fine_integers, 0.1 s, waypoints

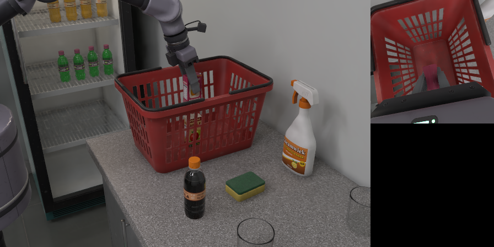R 433 -544 210, 21 -21 -95, -71 -71 1, 27. Camera -675 -883 696, 84 28 -47, 31 -95 -2
43288,-54432,20951,27664,-11409,4188,2675

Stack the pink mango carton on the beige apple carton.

43416,-54446,19349,27508,-11642,4266,2399
